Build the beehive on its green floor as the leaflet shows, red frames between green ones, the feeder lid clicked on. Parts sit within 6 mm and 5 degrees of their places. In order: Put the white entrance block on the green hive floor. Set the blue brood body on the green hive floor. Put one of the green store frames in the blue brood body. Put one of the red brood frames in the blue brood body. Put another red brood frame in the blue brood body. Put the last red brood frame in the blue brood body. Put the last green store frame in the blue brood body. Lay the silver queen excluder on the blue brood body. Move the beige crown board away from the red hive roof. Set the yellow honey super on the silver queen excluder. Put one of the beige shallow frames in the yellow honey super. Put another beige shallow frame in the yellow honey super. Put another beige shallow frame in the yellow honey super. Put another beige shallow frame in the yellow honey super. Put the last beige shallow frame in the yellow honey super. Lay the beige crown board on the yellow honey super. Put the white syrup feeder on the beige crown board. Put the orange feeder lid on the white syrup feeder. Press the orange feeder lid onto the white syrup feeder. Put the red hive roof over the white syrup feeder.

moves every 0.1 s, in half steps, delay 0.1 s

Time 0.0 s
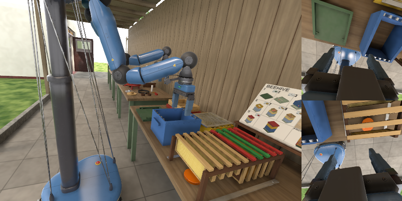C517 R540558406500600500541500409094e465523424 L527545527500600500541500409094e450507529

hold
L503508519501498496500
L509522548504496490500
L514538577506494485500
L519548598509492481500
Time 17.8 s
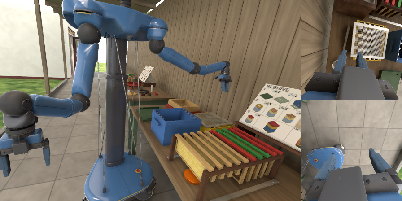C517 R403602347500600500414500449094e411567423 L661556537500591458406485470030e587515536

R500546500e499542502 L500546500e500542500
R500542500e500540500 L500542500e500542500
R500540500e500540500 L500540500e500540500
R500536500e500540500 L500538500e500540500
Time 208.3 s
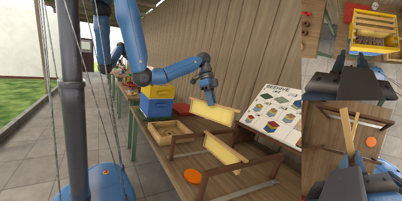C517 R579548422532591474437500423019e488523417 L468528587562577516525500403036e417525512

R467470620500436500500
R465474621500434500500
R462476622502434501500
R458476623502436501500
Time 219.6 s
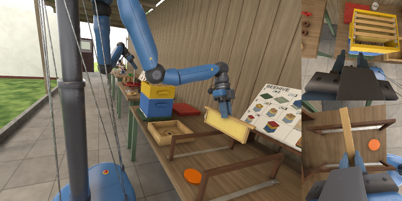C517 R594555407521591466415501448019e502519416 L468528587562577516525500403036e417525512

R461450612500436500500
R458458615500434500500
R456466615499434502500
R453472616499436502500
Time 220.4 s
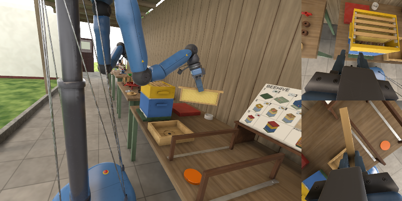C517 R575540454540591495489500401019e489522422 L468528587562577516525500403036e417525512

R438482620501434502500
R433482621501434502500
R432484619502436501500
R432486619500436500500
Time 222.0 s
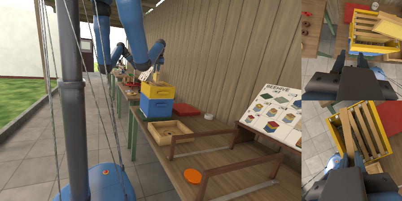C517 R508528555492592539598500520019e487505464 L468528587562577516525500403036e417525512

R460496543500478500500
R483498516
hold
hold
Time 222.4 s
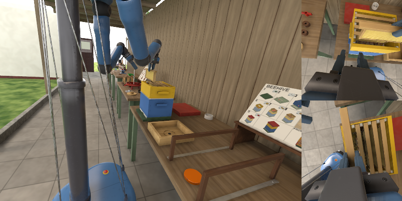C517 R501528563487592538594500533019e486502469 L468528588562577516525500403036e417525512

R500498500
R501520502
R503558505502500501500
R503586505503500503500
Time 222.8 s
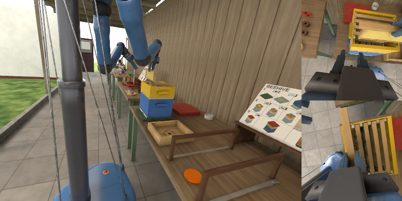C517 R501531563487592538594500533019e486503468 L468528587562577516525500403036e417525512

R501592502505500503500
R500584500
R501570498
R501550498
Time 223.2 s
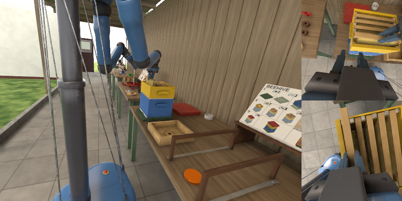C517 R502550564485590540594501533019e486506464 L468528587562577516525500403036e417525512

R500530494
R500518494
R499516498497500497500
R498514499
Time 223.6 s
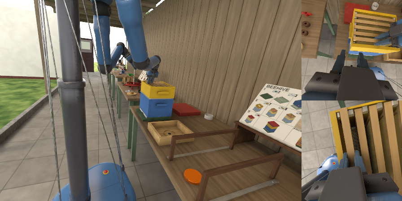C517 R502557563486591540594500533019e485507463 L468528587562577516525500403036e417525512

R499510502498500499500
hold
R500500500
hold
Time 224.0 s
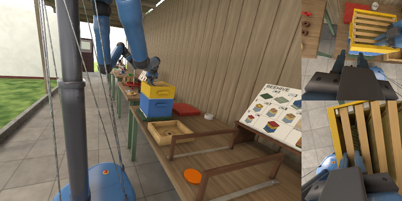C517 R501559563486591538594500533019e485506464 L468528587562577516525500403036e417525512

hold
R500500500500500500510
R500500500500500500505
hold
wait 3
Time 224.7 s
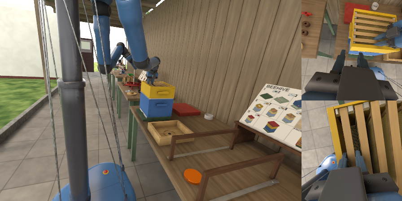C517 R501559563486591538594500533024e485506464 L468528587562577516525500403036e417525512

R498490499
R498470499
R498458499
R500460500
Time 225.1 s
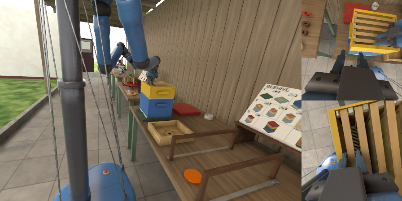C517 R501555563486591539594500533024e485506464 L468528587562577516525500403036e417525512

R500472500
hold
R500498500
hold
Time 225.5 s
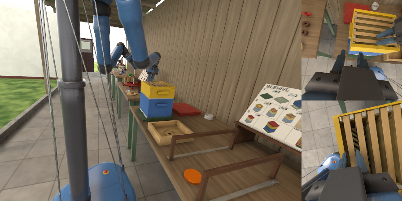C517 R501551563486591538594500533024e485506465 L468528587562577516525500403036e417525512

hold
R505472487500504500520 L516480488501500498508
R513446472500510500500 L538464473503500497500
R527450451500518500500 L566468451505502495500
R538466433500526500500 L588482430506502493500
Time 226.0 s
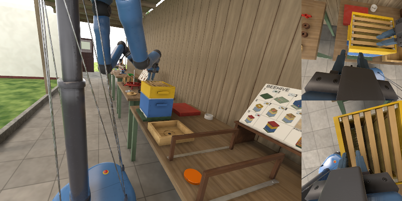C517 R503545561488591539596500530024e485507463 L472524585563576516525500403039e417525512

R543486422500530500500 L599496420506502493500
R544502416499532502500 L599508420503502495500
R545514415499534502500 L597518420503502495500
R545522413500536500500 L593526421503500495500
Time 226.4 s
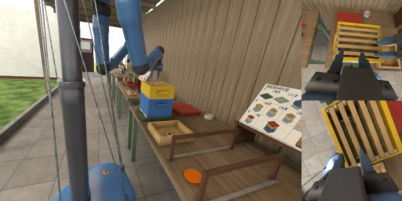C517 R513541542497591541600501505044e484516447 L495523566566573518524503403044e414526504

R548532411500536500500 L589534420503500497500
R549540407500536500500 L587540419
R550546403502540499500 L583548418
R550552401502542499500 L579554417502498501500
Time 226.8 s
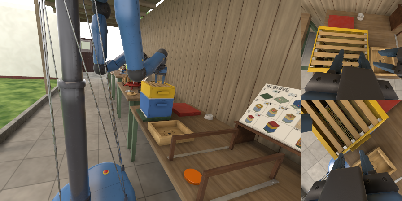C517 R524549521509591541597501477044e480523430 L515531549567571520524505403044e413526503

R550560401501540498500 L572560420501498502500
R550564401501540498500 L566564422498498506500
R548568403501540498500 L558568428496498507500
R545572406501540498500 L549574432496498507500
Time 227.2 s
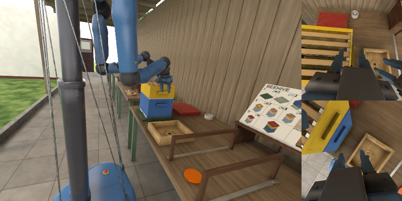C517 R535562499522590537585501448044e472525415 L530544531564573521525506403044e418526505

R544578408501540498500 L539580438496496509500
R544580408501540498500 L532582440496496509500
R542582410501538498500 L523588444495496511500
R540584411501538496500 L515596448493496513500
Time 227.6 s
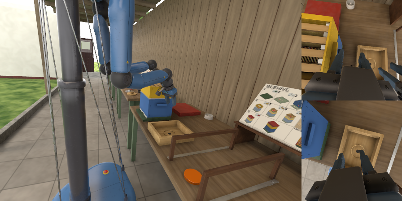C517 R545580479533590530565501424044e465525408 L539562517559578521528505404044e426525504

R538586417501538496500 L506606452490494514500
R535586422501534498500 L499614456490494516500
R529576435499528498500 L492618467490496514500
R523562450499524498500 L488614476493496511500
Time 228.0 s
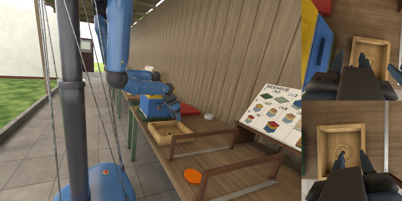C517 R553598460541589520543501410044e463525408 L540587507549585518532502405044e434524503

R514540469501516498500 L487596486494496507500
R506518485 L493568494497498503500
R501506496498502499500 L496536499
hold
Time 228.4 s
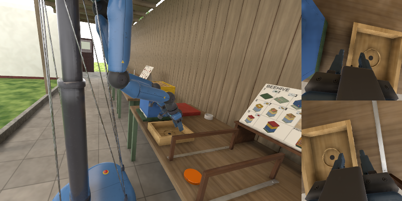C517 R555606455544588517534501406044e464525408 L538605505544588517534500406044e438522502

R500498500500500500500 L498498499
R500498500
hold
hold
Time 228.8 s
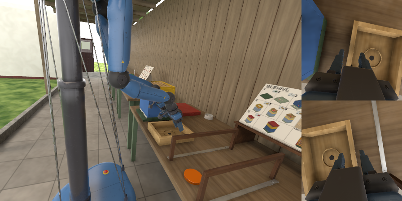C517 R555606455544588516534500406044e465525409 L538606504544588516534500406044e439522502

L500500500
R500516500 L500518500
R500548500 L500548500
R502562501 L502562501
R502556501 L502556501
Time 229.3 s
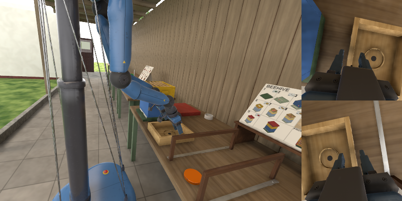C517 R555613455544588516534500406044e466526410 L538613504544588516534500406044e442521502

R500542500 L501542498
R498532499 L499532498
R498518499 L498518499
hold
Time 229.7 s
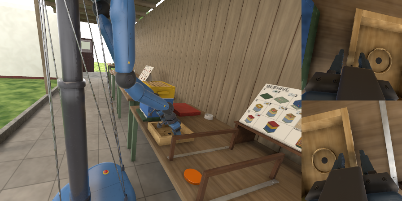C517 R556622455544588516534500406044e471526412 L538622504544588516534500406044e451518501

R498500499 L498500499498500501500
L500500500
hold
hold
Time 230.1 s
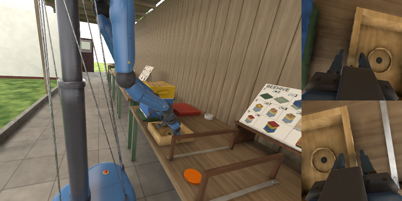C517 R555622455544588516534500406044e472525413 L538622504544589515534500406044e452517501

R500500500500500500460 L500500500500500500460
R500500500500500500460 L500500500500500500460
R500498500500500500460 L500498500500500500460
L500498500
R500500500500500500460 L498500499500500500471
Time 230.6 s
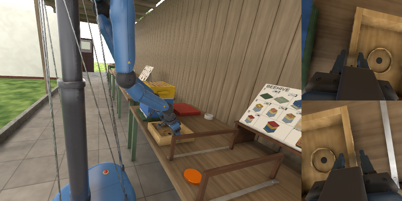C517 R556622455544588516534500406042e472525413 L538622504544589515534500406029e453517501

R500500500500500500472
R500500500
hold
R500492500 L500492500
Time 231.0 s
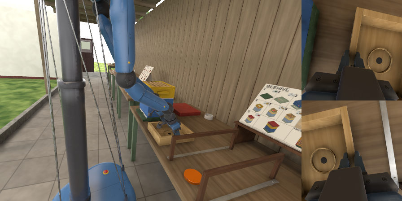C517 R556622454544588516534500406018e472525413 L538622504544589516534500406018e452517501

R500480500 L500480500
R502456501 L502456501
R504428501 L502428501
R512410503501498498500 L506410500501498498500
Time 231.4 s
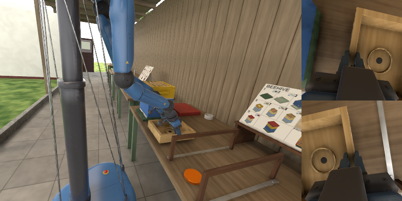C517 R556616454543589516534500406018e469526411 L538615504543589516534500406018e447520501

R530404506501494498500 L516404500501494498500
R547406508500488500500 L527404499501490498500
R558410509500484500500 L532408496500486500500
R562412510500482500500 L531412492500482500500
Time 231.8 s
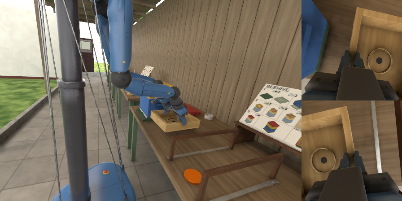C517 R563595456542589519541500409018e467526410 L542595505542589519540500409018e440522502

R560410509501480498500 L526412488501480498500
R554406508501480498500 L521406485501480498500
R548402504500480500500 L513402481501480498500
R542402505500478500500 L510402478501478498500
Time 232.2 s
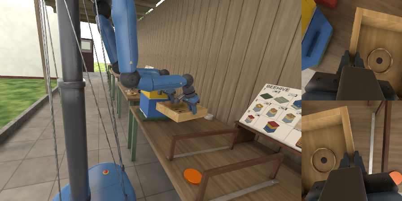C517 R575575457539589526555500416018e476525414 L547575502539589526555501416018e445521500

R540400504501478498500 L507400475501478498500
R534400503500478500500 L505400472500480500500
R531398502500480500500 L501398471498480499500
R524404502501482498500 L499404473499482498500
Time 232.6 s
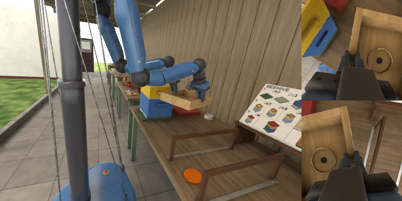C517 R584551458533589533570500428018e491522417 L548550496533589533570501428018e453517495

R516420500501484498500 L496420474501486498500
R508446500500490500500 L496446483500490500500
R501476502 L498476491
L501494498
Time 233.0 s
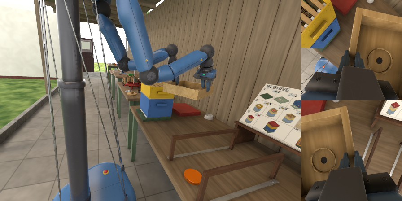C517 R587539457530589535576500435018e498520418 L547539493530589535576500435018e457514492

R499498502
R499498502
B500499502
B501497509
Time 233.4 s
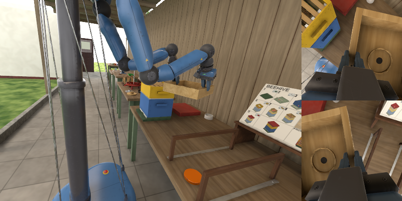C517 R587539458531589535576500434018e498520418 L547539493530589535576500435018e457514492

B501494518
B502490527
B503487536
B504484545
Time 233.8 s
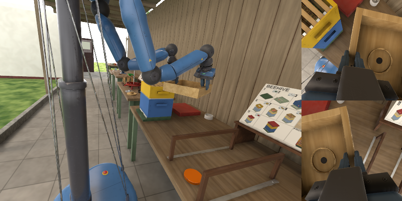C517 R588538466528589537580500440018e501520420 L546538498528588537580500440018e456514492

B505482552
B505480559
B506478565
B506476570
